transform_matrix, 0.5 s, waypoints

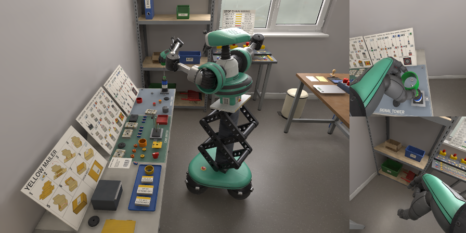R 480 -401 322, 30 24 -92, 62 -78 0, 43, tips 15 7 124, 15 86 126, 6 44 74, -10 40 66, -21 39 60. L 644 -24 292, 33 -21 -92, -54 -84 0, 28, tips 15 -17 124, 15 -76 125, 6 -44 66, -10 -41 59, -21 -40 54. Base. Camera -600 1348 942, 53 -65 -55, -78 -63 -1
right matrix: 0.721 0.624 0.303 0.480 0.575 -0.782 0.242 -0.401 0.388 0.000 -0.922 0.322; gripper: 0.043; thumb: 0.015 0.007 0.124; index: 0.015 0.086 0.126; middle: 0.006 0.044 0.074; ring: -0.010 0.040 0.066; little: -0.021 0.039 0.060
left matrix: 0.775 -0.538 0.332 0.644 -0.494 -0.843 -0.213 -0.024 0.395 0.001 -0.919 0.292; gripper: 0.028; thumb: 0.015 -0.017 0.124; index: 0.015 -0.076 0.125; middle: 0.006 -0.044 0.066; ring: -0.010 -0.041 0.059; little: -0.021 -0.040 0.054
base: 0.000 0.000 0.000

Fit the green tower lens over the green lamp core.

right matrix: 0.722 0.622 0.304 0.480 0.573 -0.783 0.242 -0.401 0.389 -0.001 -0.921 0.321; gripper: 0.042; index: 0.015 0.086 0.125; middle: 0.006 0.044 0.073; little: -0.022 0.039 0.060
left matrix: 0.775 -0.539 0.331 0.644 -0.495 -0.843 -0.213 -0.024 0.394 0.001 -0.919 0.188; gripper: 0.013; thumb: 0.016 -0.023 0.123; index: 0.015 -0.070 0.124; ring: -0.010 -0.041 0.060
base: 0.000 0.000 -0.001
